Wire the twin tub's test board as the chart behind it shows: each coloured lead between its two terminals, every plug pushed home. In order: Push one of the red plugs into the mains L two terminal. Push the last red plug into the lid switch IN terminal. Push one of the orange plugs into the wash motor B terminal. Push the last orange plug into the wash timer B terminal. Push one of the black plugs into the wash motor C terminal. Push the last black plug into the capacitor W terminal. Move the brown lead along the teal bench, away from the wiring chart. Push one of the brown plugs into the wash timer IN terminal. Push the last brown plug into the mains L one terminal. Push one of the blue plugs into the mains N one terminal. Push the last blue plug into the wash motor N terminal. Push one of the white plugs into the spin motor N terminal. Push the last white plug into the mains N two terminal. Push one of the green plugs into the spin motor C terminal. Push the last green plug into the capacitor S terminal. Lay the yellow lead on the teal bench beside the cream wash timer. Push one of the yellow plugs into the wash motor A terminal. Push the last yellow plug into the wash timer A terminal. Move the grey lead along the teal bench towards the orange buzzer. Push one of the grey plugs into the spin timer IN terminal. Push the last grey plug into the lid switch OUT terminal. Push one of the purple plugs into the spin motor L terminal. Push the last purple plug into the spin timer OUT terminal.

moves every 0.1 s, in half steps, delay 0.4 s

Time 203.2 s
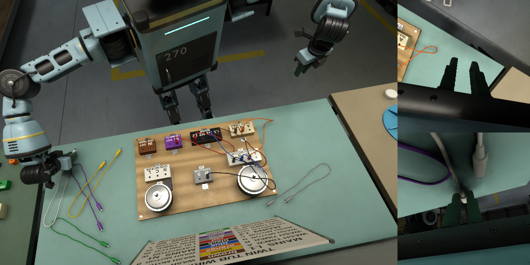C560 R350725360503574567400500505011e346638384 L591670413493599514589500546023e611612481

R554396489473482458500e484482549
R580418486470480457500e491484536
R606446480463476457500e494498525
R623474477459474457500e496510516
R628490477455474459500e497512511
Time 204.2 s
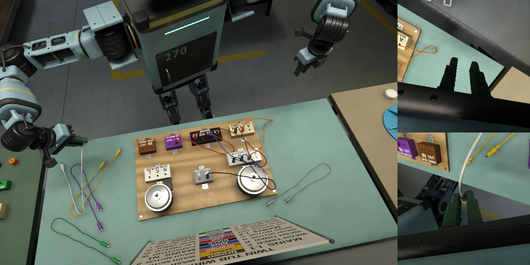C560 R387687353539587530424549458011e336635408 L591670414493599513589500546023e611612481

R628502477446480478500
R627506475446480483500
R619516474448484486500
R611528477455488489500
R596540481463490492500
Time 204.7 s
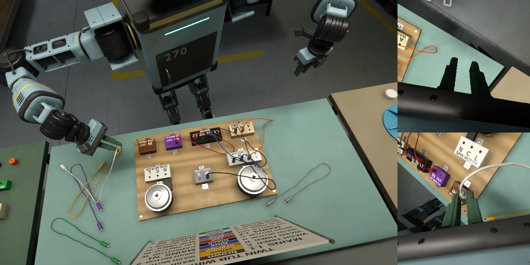C560 R421688346559581499450535421011e337638406 L591670414493599513589500546023e611612481

R574546487474492495500
R552542493484496496500
R535536496492498498500
R518522499
hold
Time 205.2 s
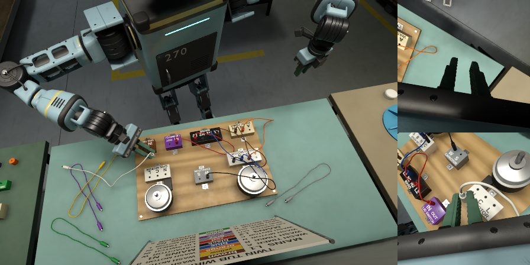C560 R450695341568569476463504407011e344636387 L591670413493599513589500546023e611612481

hold
hold
hold
hold
R499500498
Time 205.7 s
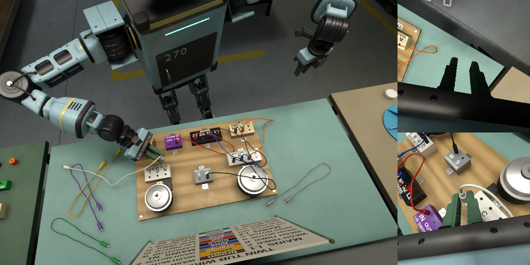C560 R456701340569567474465500406011e350637378 L591670413493599513589500546023e611612481

hold
hold
hold
hold
hold
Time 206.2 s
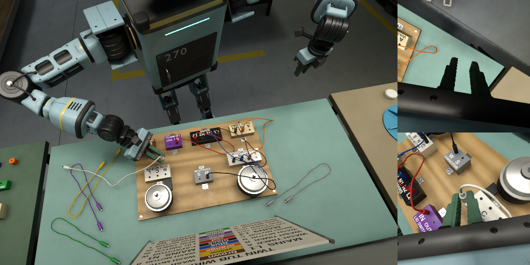C560 R456701340569567474465500406011e350637378 L591670414493599513589500546023e611612481

hold
hold
hold
hold
hold
